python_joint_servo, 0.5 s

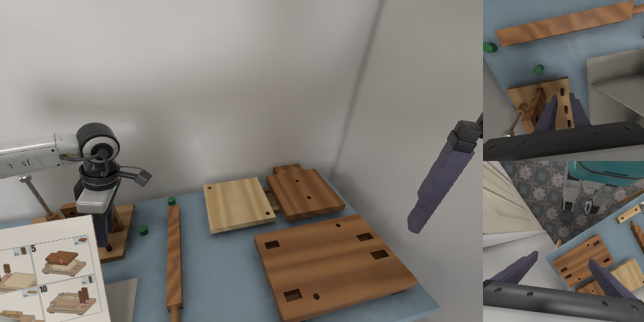R joints 124 33 -97 97 -60 98 -116, 419 -136 313, 0 0 -100, 0 100 0, 128. L joints 120 91 -128 115 -100 97 -27, 299 498 77, -18 20 -97, -78 -63 1, 30. Torso joints 365. Base. Camera 148 41 532, 73 38 -56, 47 -89 0
right.servo_j([2.164, 0.581, -1.690, 1.694, -1.052, 1.718, -2.020])
right.gripper.move(0.128)
left.servo_j([2.100, 1.590, -2.233, 2.005, -1.744, 1.697, -0.469])
left.gripper.move(0.030)
torso.move(0.365)
base.move(0.000, 0.000, 0.000)

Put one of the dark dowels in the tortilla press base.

left.servo_j([2.083, 1.601, -2.239, 1.997, -1.763, 1.673, -0.442])
